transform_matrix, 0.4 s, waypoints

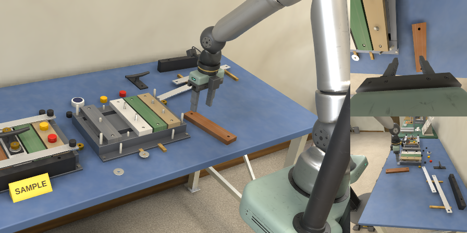R 455 100 884, 1 1 -100, 14 -99 0, 58. Base. Camera -492 926 1592, 68 -52 -52, -55 -83 11
matrix: 0.991 0.136 0.006 0.455 0.136 -0.991 0.006 0.100 0.007 -0.005 -1.000 0.884; gripper: 0.058
base: 0.000 0.000 0.000

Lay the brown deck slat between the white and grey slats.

matrix: 0.983 0.181 0.004 0.427 0.181 -0.983 -0.003 0.050 0.004 0.004 -1.000 0.844
